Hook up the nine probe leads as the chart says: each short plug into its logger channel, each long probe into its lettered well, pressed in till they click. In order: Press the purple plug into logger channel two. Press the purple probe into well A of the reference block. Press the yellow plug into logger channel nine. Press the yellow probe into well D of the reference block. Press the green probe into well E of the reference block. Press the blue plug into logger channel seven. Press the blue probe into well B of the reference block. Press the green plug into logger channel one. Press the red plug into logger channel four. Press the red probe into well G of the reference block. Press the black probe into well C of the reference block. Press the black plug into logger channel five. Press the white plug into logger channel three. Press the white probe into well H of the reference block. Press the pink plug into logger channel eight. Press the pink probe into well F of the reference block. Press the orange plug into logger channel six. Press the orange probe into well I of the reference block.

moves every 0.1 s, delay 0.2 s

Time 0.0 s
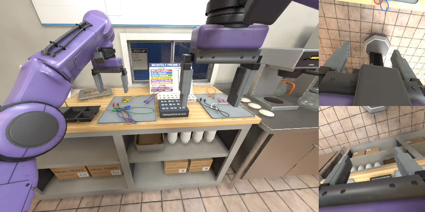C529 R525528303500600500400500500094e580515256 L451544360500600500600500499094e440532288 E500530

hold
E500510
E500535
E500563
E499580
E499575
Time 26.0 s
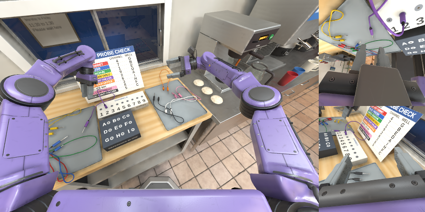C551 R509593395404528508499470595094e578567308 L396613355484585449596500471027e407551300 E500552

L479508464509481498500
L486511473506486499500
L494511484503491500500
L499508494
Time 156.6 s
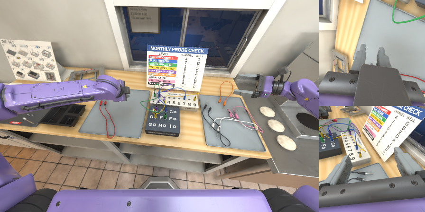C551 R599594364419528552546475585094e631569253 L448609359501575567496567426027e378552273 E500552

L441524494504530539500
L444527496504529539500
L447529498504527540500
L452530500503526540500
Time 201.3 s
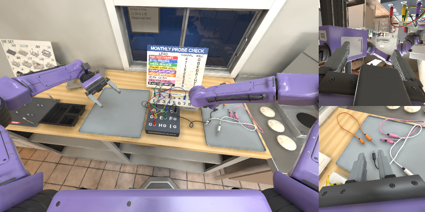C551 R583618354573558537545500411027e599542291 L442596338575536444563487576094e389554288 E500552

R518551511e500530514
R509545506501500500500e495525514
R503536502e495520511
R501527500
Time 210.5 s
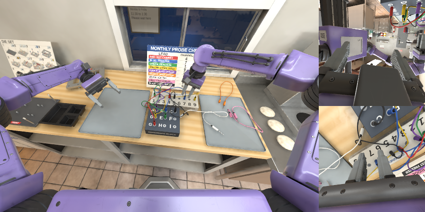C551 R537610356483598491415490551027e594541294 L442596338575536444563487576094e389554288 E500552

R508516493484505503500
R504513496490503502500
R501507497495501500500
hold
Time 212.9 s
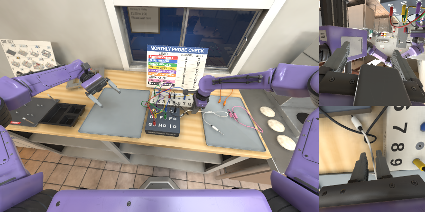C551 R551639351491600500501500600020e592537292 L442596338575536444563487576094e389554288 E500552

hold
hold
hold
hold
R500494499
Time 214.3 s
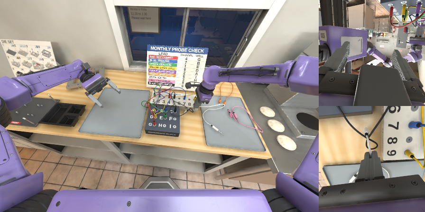C551 R552624351491600500500500600003e595531286 L442596338575536444563487576094e389554288 E500552

R501489499e501497496
R501495500
hold
hold
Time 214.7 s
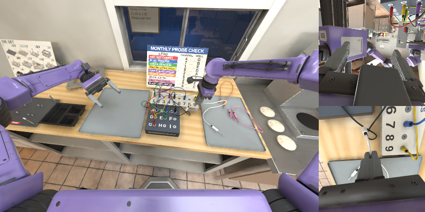C551 R552618351491600500500500600003e595529284 L442596338575536444563487576094e389555288 E500552

hold
hold
hold
hold
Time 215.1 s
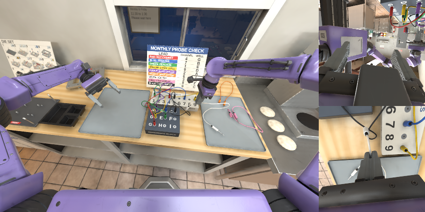C551 R552618351491600500500500600003e595529284 L442596338575536444563487576094e389554288 E500552

hold
hold
hold
hold
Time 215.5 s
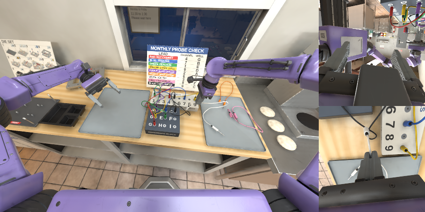C551 R552618351491600500500500600003e595529284 L442596338575536444563487576094e389554288 E500552

hold
R500500498
R500500492500499500500
R501500483500497500500
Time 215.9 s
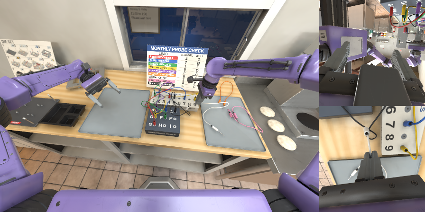C551 R552618351491600500500500600003e595529284 L442596338575536444563487576094e389554288 E500552

R500501471500490500500
R499503462500483500500e518498482
R497507457500476500500e521503483
R495511457499470500500e521507486
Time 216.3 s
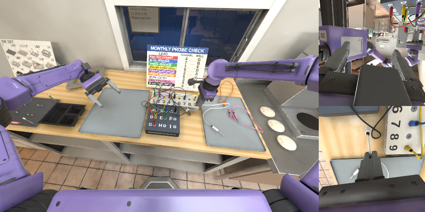C551 R552619342491600500490499599003e599528279 L442596338575536444563487576094e389554288 E500552

R493515459499466500500e518510491
R493519461499465500500e515512495
R493524464500468500500e512513499
R494529469500473500500e509513504
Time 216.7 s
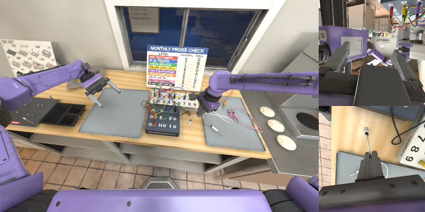C551 R551623329492600497457499590003e606531275 L442596338575536444563487576094e389554288 E500552

R498531481500483500500e504513509
R503530493e502512510
R506525502e501511509
R507520506e501510508
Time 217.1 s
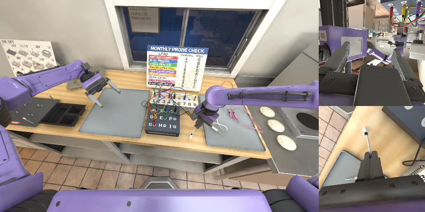C551 R549633320493600494432500574003e608535277 L442596338575536444563487576094e389555288 E500552

R509516508
R510515509
R511514509
R511513510
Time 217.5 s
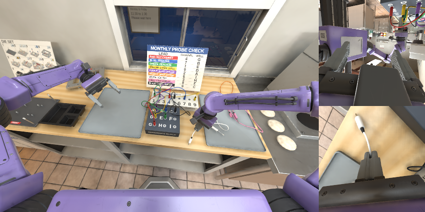C551 R552640321493600494432500573003e609539280 L442596338575536444563487576094e389554288 E500552

R511512510
R511511510
R509509509
R508506507500500500524
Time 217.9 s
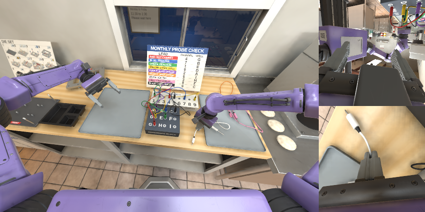C551 R556645325493600494432500573003e609542281 L442596338575536444563487576094e389554288 E500552

hold
R502502502
hold
R500499500
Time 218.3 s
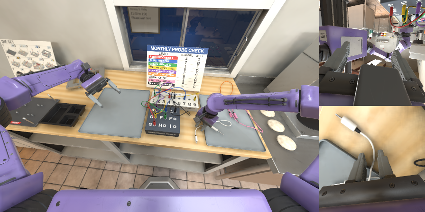C551 R558647327493600494432500573027e609543282 L442596338575536444563487576094e389554288 E500552

R500494500
R500488500e504498494
R499481499497500503500
R498477499494499506500
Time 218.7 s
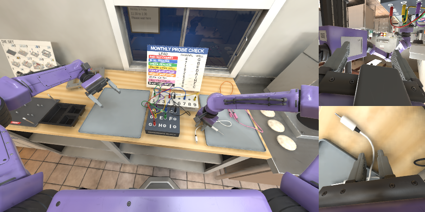C551 R558646327493600494432500573027e609542281 L442596338575536444563487576094e389554288 E500552

R498476499488498512500
R497478499484498516500
R497479498481498519500
R496479499480497520500
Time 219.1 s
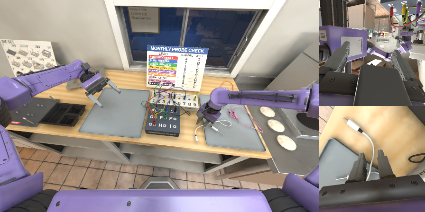C551 R558638327484598485431500573027e613544279 L442596338575536444563487576094e389554288 E500552

R496478498480497521500
R496478498479497521500e498517512
R497477499479498520500e496517514
R497477499480497519500
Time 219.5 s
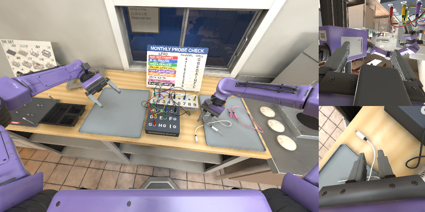C551 R556630326463584462429500570027e614550281 L442596338575536444563487576094e389554288 E500552

R498480500483498517500
R499485499487498513500
R499492499492499508500
hold
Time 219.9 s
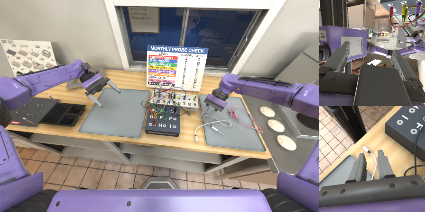C551 R555623326447563443427500568027e611554286 L442596338575536444563487576094e389554288 E500552

hold
hold
R500497501501496499500
R499494502501491499500
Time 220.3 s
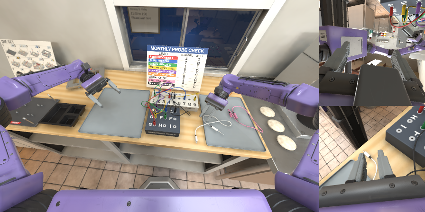C551 R555621326445558440426499567027e611555287 L442596338575536444563487576094e389554288 E500552

R496493506502483498500
R492494508503475498500
R490494509503470498500
R490494506501468498500
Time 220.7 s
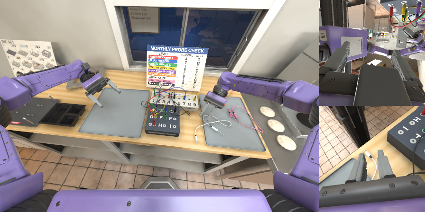C551 R554619328457560432415499553027e604553293 L442596338575536444563487576094e388554288 E500552

R492494501499470499500e463500522
R495496495497473500500e470501516
R498501491496480500500e481503510
R500505491497487500500
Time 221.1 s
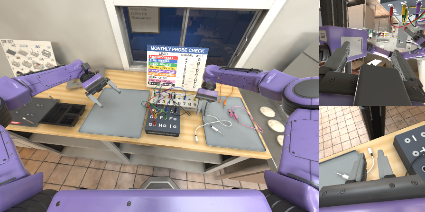C551 R552617329483561422403500522027e591552300 L442596338575536444563487576094e389554288 E500552

R500506494498494500500
hold
R500501499
hold
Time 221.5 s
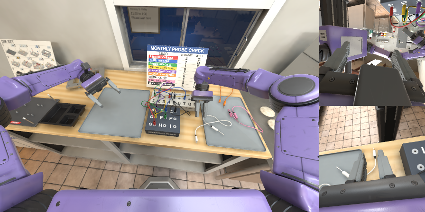C551 R551618327495558419400501507027e588553302 L442596338575536444563487576094e389554288 E500552

hold
R499502489
R499506477
R499519466
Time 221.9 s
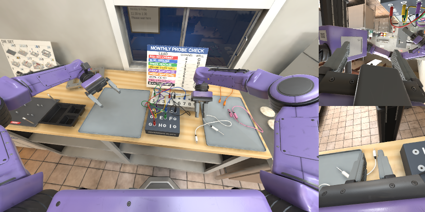C551 R551619326495558418400501507027e589553302 L442596338575536444563487576094e389554288 E500552

R499533462500501501500e527515490
R499544468e521523495
R499548479e513529500
R499544489
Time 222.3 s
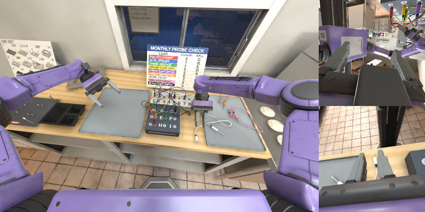C551 R550629314494558418400500508027e597557299 L442596338575536444563487576094e389554288 E500552

R499536495
R499526498
R500519499
R500513499
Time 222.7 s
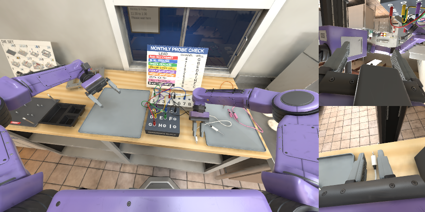C551 R550643310494557418400500508027e597565300 L442596338575536444563487576094e389554288 E500552

R501509500
hold
hold
R500500500500500500473
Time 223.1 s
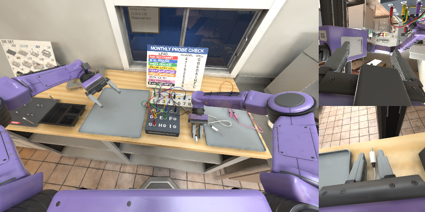C551 R550646310494557418400500508027e597567301 L442596338575536444563487576094e389554288 E500552

hold
hold
hold
hold
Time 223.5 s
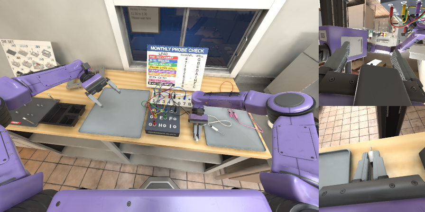C551 R550646310494557418400500508012e597567301 L442596338575536444563487576094e389554288 E500552

hold
R500496499
R500490500501500499500
R499475503507500497500
R497461507514499495500e512468486
R492448514522499493500e512459482
R488443520526498492500e506457482
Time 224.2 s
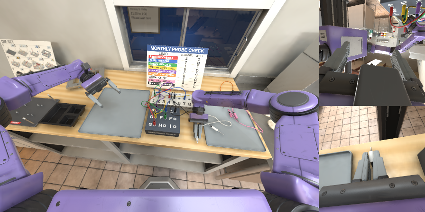C551 R550641311495561421400502508012e599561298 L442596337575536444563487576094e389554288 E500552

R482443527528498493500e497457485
R478447532528497493500e489461489
R474453537529497494500e483466494
R471460541529497494500e480472497
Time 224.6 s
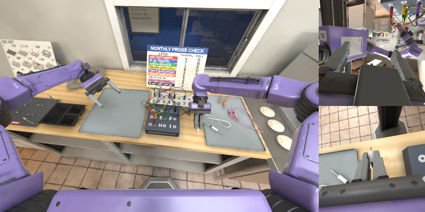C551 R546621319503583445401508507012e599546293 L442596338575536444563487576094e389555288 E500552

R468469544530498496500
R466478546530498497500
R464488549530498498500
R462497551530498499500e474497511
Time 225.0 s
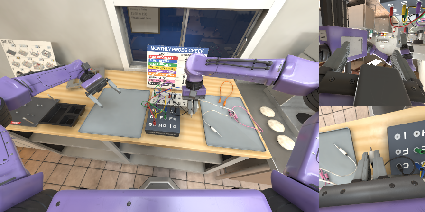C551 R535608333510597478401512508012e591537293 L442596338575536444563487576094e389554288 E500552

R460508553531498500500e475505514
R460518555531498502500
R462530556531499503500
R465538556530500503500e470518519
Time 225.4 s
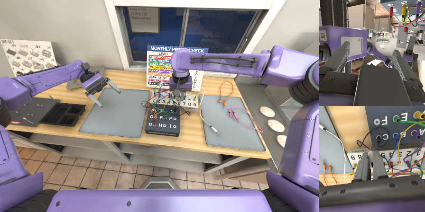C551 R521607351513598514401511510012e581537297 L442596338575536444563487576094e389554288 E500552

R471542550527500504500e472523519
R478540544523500504500e477524516
R488533533517500503500e484521512
R495524524510500502500
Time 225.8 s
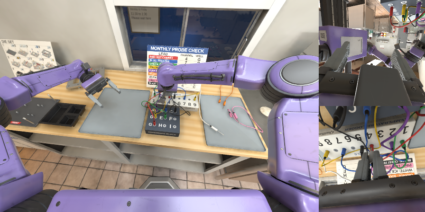C551 R509620371510588547401504513012e570544304 L442596338575536444563487576094e389554288 E500552

R499515514505500501500
R501509508
R501505503
hold
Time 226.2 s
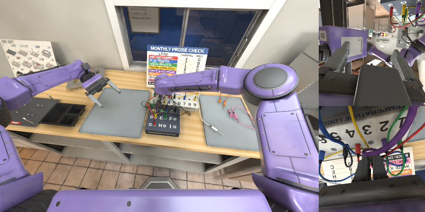C551 R507628379508582557401500513012e567548306 L442596338575536444563487576094e389555288 E500552

R501502501
hold
hold
hold
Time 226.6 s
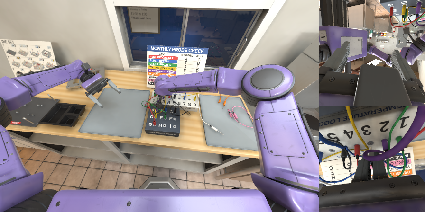C551 R507628379507582557401500513012e567549306 L442596338575536444563487576094e389555288 E500552

hold
R497503500
R495505501
R495506501
R498505501
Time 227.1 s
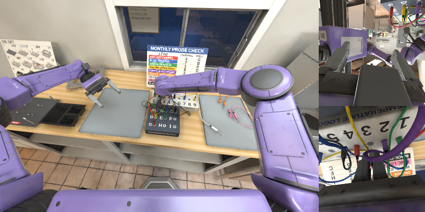C551 R506629380508582557401500514012e566549306 L442596338575536444563487576094e389555288 E500552

R501503500
R503502499
R503501499
R503501500
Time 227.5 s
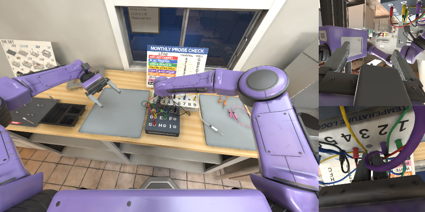C551 R506630380508582557401500513012e566550307 L442596338575536444563487576094e389555288 E500552

R502502501
R501504501
R500506500
R500507500
